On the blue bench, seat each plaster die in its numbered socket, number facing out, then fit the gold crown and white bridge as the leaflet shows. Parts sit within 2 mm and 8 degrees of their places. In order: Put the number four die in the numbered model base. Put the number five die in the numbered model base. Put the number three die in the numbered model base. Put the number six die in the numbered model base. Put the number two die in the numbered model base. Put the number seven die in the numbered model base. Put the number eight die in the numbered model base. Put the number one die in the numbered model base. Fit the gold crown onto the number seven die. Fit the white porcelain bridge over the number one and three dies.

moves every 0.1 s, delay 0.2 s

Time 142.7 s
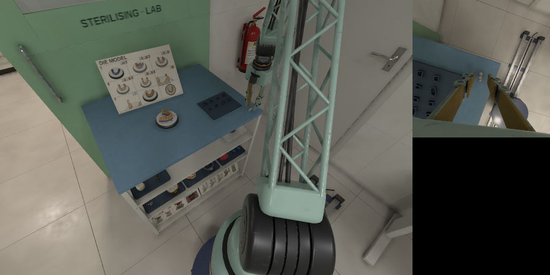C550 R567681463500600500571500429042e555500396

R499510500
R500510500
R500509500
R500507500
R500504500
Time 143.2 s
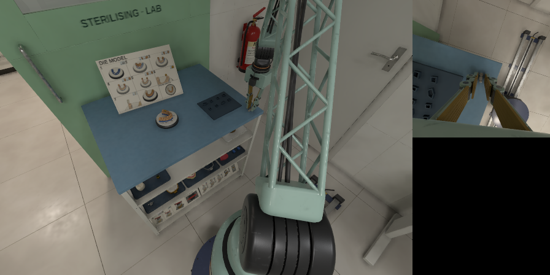C550 R567685463500600500571500429022e555502398

R500503500
hold
R500501500500501500478
hold
hold
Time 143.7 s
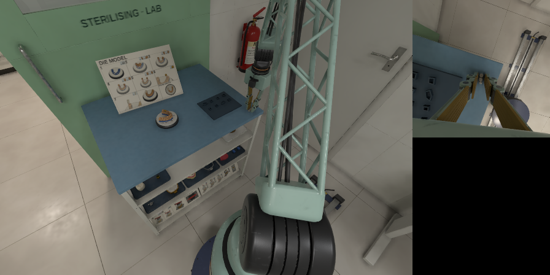C550 R567687463500600500570500429022e555504399

hold
hold
hold
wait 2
R500494500
R500487500
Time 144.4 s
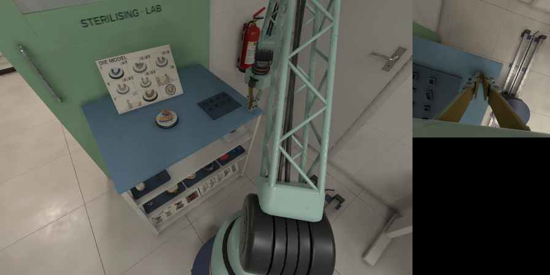C550 R567687463500600500570500429010e555504399

R499478499
R498474499500499500500
R491474498500495500500
R482476497499490500500
R468481493499484500500
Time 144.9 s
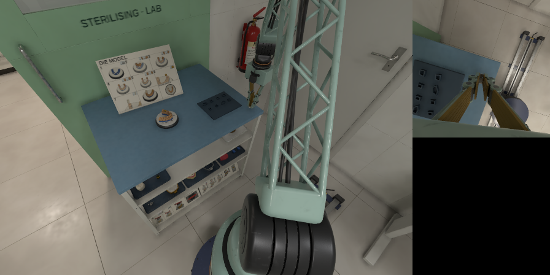C550 R566678463500600501571501429010e555499395

R457485490499478500500
R449490488499474500500
R445494487499472500500
R444496487499471501500
R443498487499470501500
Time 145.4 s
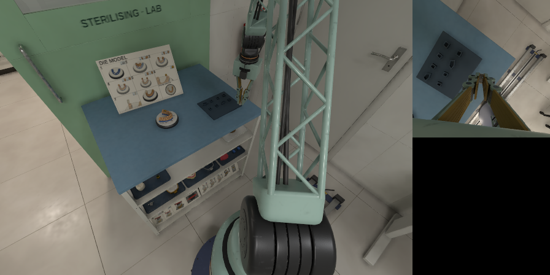C550 R547670459501600501591499458010e543490389

R443500487499470502500
R443501487499470502500
R443500487499470502500
R443500487499470501500
R443500486499470501500
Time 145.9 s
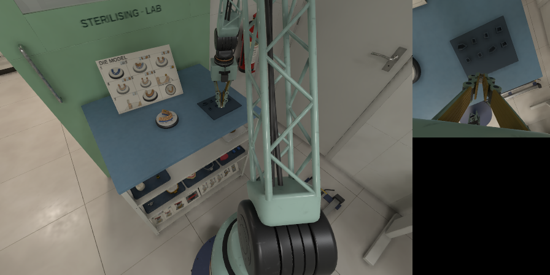C550 R517669452501600500599499511010e524487386

R443500486500470502500
R443500487499470502500
R443500487499470502500
R443501487499470502500
R443500487499470502500
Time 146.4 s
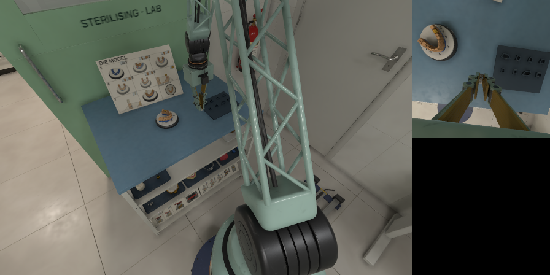C550 R488669446502600500579498561010e505486382

R443500487500470502500
R443500487499470502500
R443500487500471502500
R444501488500472502500
R451503489500475501500
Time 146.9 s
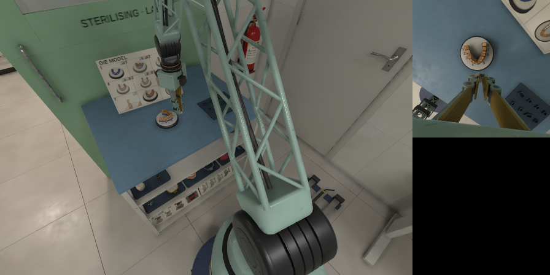C550 R459669439501600500536499593010e487488378

R461505491499480501500
R474507494499487502500
R486508497499493502500
R495505500500497502500
hold
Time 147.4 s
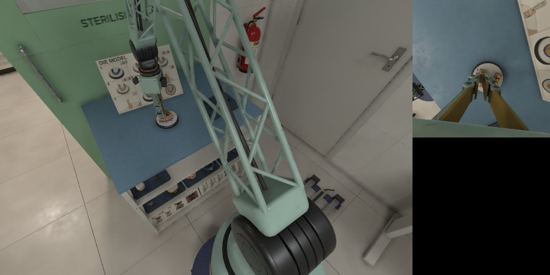C550 R438671434502600500501500600010e473491374

hold
hold
hold
R500502500
R500503500
R500504500
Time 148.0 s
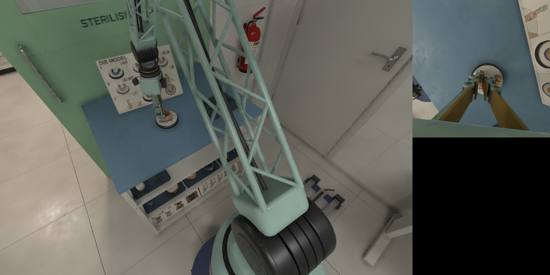C550 R438672435500600500500500600010e472492375

R500503500
R500503500
R500503500
R500503500
R500503500
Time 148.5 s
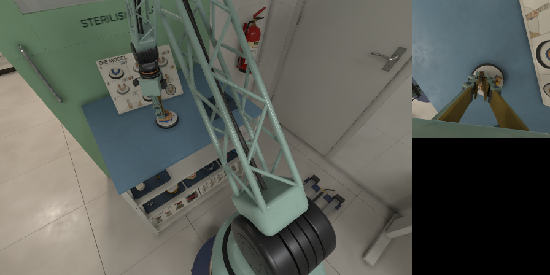C550 R438674435500600500500500600010e472493376

R500503500
R500502500
hold
R500501500
hold
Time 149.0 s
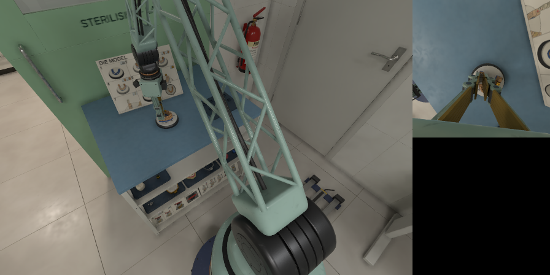C550 R438675435500600500500500600010e472494376

hold
R500501500500500500510
R500501500500500500508
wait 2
R500497500
R500491500
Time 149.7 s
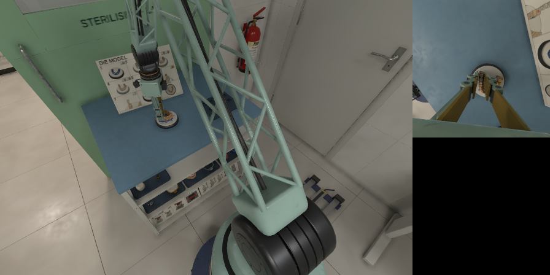C550 R438675435500600500500500600019e471494376

R500483500
R500477500
R498474500
R494473500
R490473500500500500540
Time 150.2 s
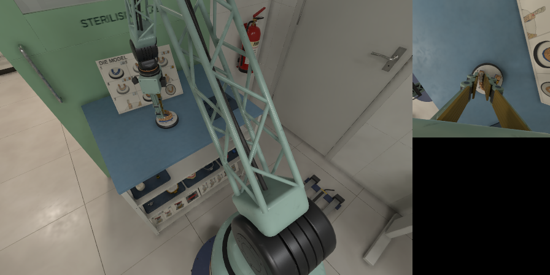C550 R438669435500600500500500600019e473490373

R486474500500500500540
R486477499499500500540
R487483500499500500537
R491488501
R496494500
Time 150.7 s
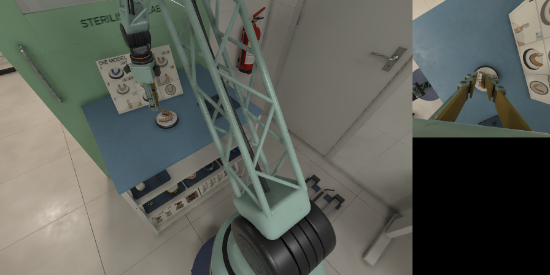C550 R433656435500600500500500600036e474484367

hold
R500501500
hold
hold
hold
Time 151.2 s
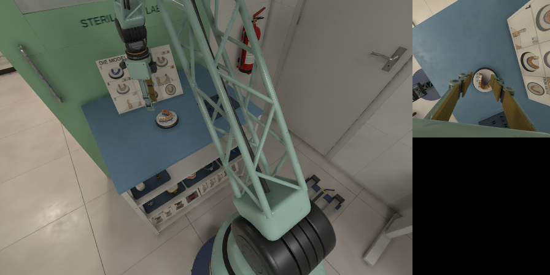C550 R430653435500600500500500600060e474483365

hold
hold
hold
hold
hold
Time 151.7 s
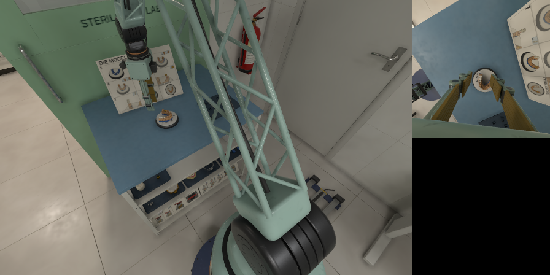C550 R430653435500600500500500600060e474483365

hold
hold
hold
hold
hold
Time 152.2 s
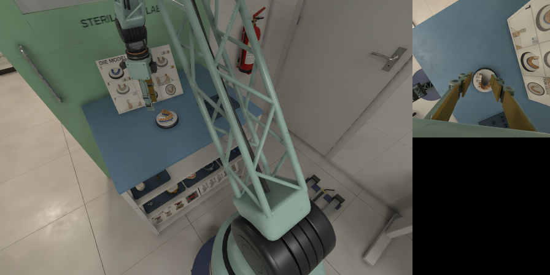C550 R430653435500600500500500600060e474483365

done
